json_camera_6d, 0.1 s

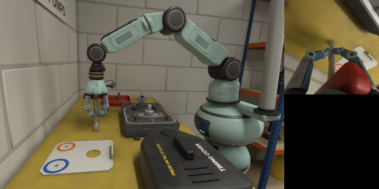R -196 82 684, -6 97 22, 36 22 -91, 6, tips 0 -10 145, 9 5 145, -11 6 145. Base. Camera 1161, 5 -98 -21
{"arm": {"position": [-0.196, 0.082, 0.684], "rotation": [0.931, -0.023, 0.363, 0.359, 0.224, -0.906], "gripper": 0.006, "thumb": [0.000, -0.010, 0.145], "index": [0.009, 0.005, 0.145], "middle": [-0.011, 0.006, 0.145]}, "base": [0.000, 0.000, 0.000]}

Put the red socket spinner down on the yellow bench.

{"arm": {"position": [-0.196, 0.083, 0.685], "rotation": [0.933, -0.024, 0.360, 0.356, 0.224, -0.907], "gripper": 0.000, "thumb": [0.000, -0.001, 0.140], "index": [0.000, -0.001, 0.139], "middle": [-0.001, 0.000, 0.139]}, "base": [0.000, 0.000, 0.000]}
